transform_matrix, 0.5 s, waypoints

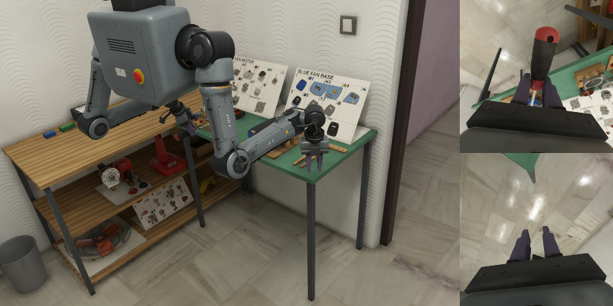R 317 -414 147, 0 0 -100, 58 -82 0, 27. L 312 223 143, 37 -11 -92, 67 72 19, 27. Base. Camera -719 -1003 933, 62 60 -51, 65 -76 -11
right matrix: 0.817 0.576 0.001 0.317 0.576 -0.817 0.002 -0.414 0.002 -0.001 -1.000 0.147; gripper: 0.027
left matrix: -0.643 0.670 0.370 0.312 0.688 0.718 -0.106 0.223 -0.337 0.186 -0.923 0.143; gripper: 0.027
base: 0.000 0.000 0.000

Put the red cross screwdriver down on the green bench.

right matrix: 0.813 0.583 0.000 0.318 0.583 -0.813 -0.003 -0.414 -0.002 0.002 -1.000 0.148
left matrix: -0.635 0.675 0.375 0.312 0.693 0.713 -0.111 0.222 -0.342 0.190 -0.920 0.143; gripper: 0.000
base: 0.000 0.001 -0.021
